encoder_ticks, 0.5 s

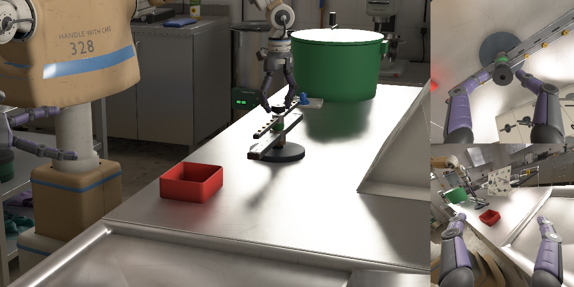R joints -5 69 24 70 -81 54 128, 371 -462 223, 56 82 -14, 75 -57 -34, 126, tips 0 -74 146, 0 74 147. L joints 113 16 -129 71 -66 31 30, 487 253 134, 0 0 -100, 40 92 0, 48, tips 0 32 146, 0 -32 146. Torso joints 577. Base. Camera 1250 -1435 585, -47 83 -29, 87 49 0
1996,2836,2326,2848,1130,2667,3507,126,0,-74,146,0,74,147,3337,2233,581,2852,1295,2397,2391,48,0,32,146,0,-32,146,577,0,0,2048

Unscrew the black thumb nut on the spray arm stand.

1996,2836,2327,2849,1129,2667,3507,126,0,-74,146,0,74,147,3343,2228,566,2853,1308,2411,1679,48,0,32,146,0,-32,146,577,0,0,2048
